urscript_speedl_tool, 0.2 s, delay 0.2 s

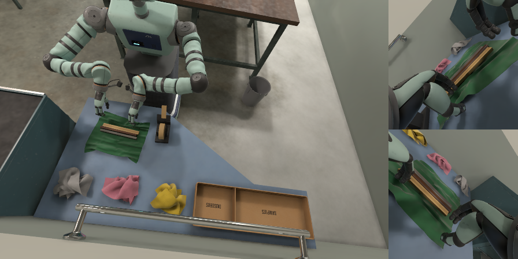R -369 821 480, -2 100 -6, -26 -6 -96, 32, tips 13 17 104, 17 62 105, 4 62 105. L -223 849 449, -6 97 -25, 20 25 95, 32, tips 12 -17 104, 18 -61 105, 3 -61 105. Base. Camera 875, 10 90 43, 99 -11 0

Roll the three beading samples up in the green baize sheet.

speedl(in_tool([-0.001, -0.004, 0.006, -0.08, 0.01, 0.00]), a=5) # right
rq_move(153) # right
set_thumb([0.000, 0.000, 0.000]) # right
set_index([0.000, 0.000, 0.000]) # right
set_middle([0.000, 0.000, 0.000]) # right
speedl(in_tool([0.000, -0.027, 0.014, 0.00, 0.00, 0.00]), a=5) # left
rq_move(166) # left
set_thumb([0.000, -0.007, 0.000]) # left
set_index([0.000, 0.006, 0.000]) # left
set_middle([0.000, 0.007, 0.000]) # left
set_base([0.000, 0.000, 0.00])
